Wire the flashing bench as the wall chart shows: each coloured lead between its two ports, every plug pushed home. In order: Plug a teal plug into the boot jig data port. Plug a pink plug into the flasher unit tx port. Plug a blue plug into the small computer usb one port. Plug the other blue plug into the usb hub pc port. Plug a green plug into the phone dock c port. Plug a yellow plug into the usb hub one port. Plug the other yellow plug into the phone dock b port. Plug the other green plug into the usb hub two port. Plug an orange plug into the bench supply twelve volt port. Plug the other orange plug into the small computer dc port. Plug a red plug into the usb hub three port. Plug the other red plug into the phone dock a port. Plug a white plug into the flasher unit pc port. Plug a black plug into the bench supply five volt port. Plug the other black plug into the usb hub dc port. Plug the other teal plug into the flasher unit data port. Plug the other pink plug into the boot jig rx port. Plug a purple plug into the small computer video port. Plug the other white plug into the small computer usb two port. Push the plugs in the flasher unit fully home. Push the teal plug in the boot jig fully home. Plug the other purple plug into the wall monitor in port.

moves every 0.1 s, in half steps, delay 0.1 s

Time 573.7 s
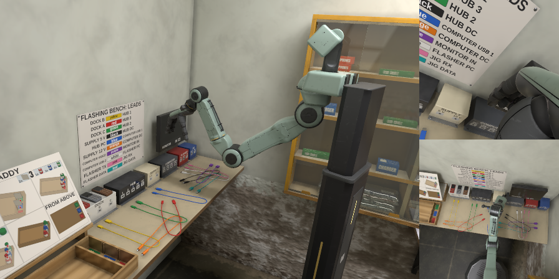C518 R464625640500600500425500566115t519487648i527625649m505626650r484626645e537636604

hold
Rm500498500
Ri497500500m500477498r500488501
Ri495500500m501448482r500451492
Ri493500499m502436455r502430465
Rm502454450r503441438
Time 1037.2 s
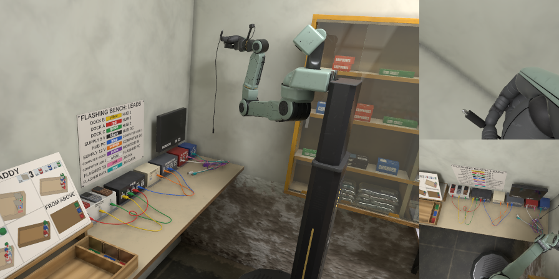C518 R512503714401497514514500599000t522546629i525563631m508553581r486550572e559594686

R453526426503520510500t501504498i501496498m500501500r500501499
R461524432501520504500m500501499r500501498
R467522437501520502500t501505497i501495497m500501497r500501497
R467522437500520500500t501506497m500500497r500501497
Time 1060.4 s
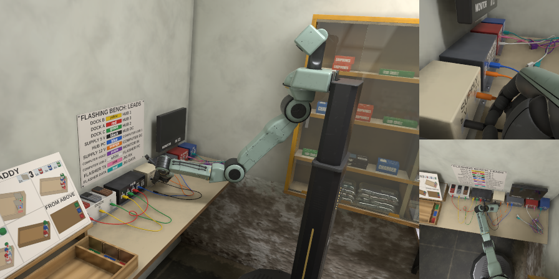C518 R438697643453584527550500586000t521546628i525564631m509554576r486552568e537652597

R478498509m500501499r500500499
R487500506t502507497i501492496m500500501r500499501
R498500501t501501499i500500498m499499506r500498505
R500502500t501495500i499508499m499498512r500499506
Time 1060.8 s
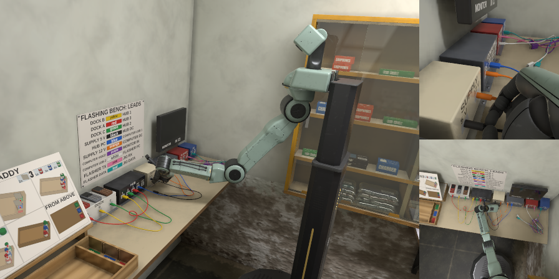C518 R438697643453584527550500587000t521546628i525564631m509554577r486551568e538653597

Rt501493501i499510500r500497509
R501500502t500492501i498511501m500500506r500498508
Ri499505501m500500503
Rt500499500i500501500m500500502
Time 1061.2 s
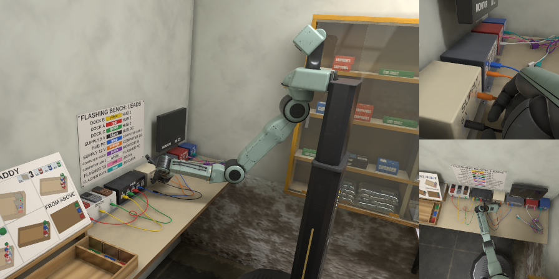C518 R437697643453584527550500587006t522539629i524575630m508552588r486548579e538653597

hold
hold
hold
hold
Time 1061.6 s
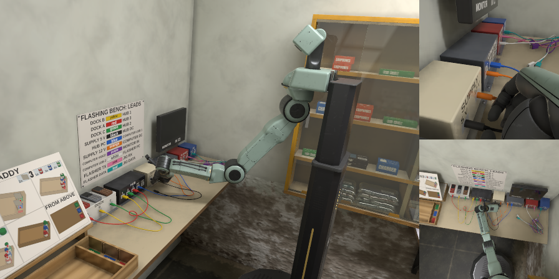C518 R438697643453584527550500587006t522538629i524575631m508552589r486548580e538653597

hold
hold
hold
hold
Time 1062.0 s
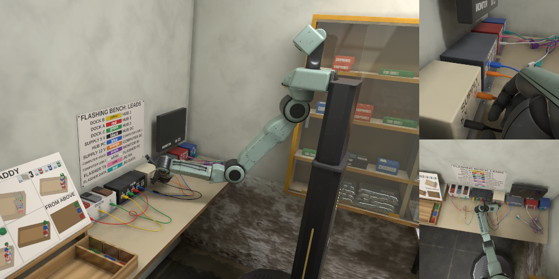C518 R438697643453584527550500587006t522539629i524575631m508552589r486548580e538653597

hold
hold
hold
hold
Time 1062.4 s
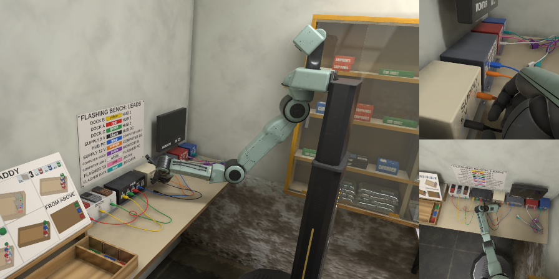C518 R438697643453584527550500587006t522539629i524575631m508552589r486548580e538653597

hold
hold
hold
hold
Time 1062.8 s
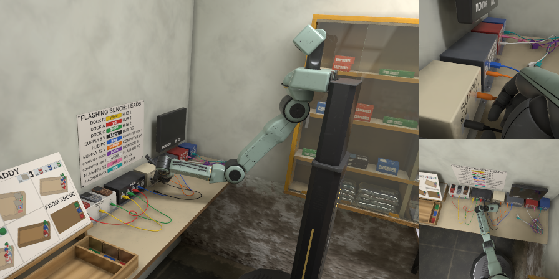C518 R438697643453584527550500587006t522539629i524575631m508552589r486548580e538653597

hold
hold
hold
hold
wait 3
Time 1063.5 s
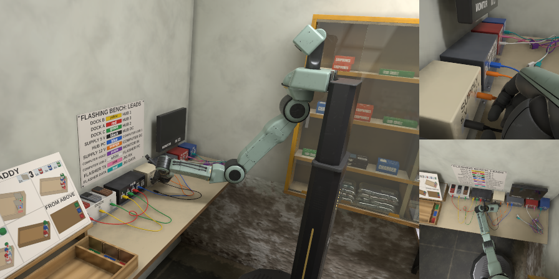C518 R438697643453584527550500587006t522539629i524575631m508552589r486548580e538653597

hold
hold
hold
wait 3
R504486499t500498500i499502500
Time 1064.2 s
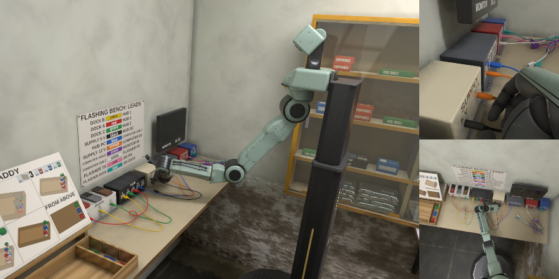C518 R438697643453584527550500587006t522539629i524575631m508552589r486548580e538653597

R507470496t500497500
R518454490
R530452481i500501500
R544482451498496494500
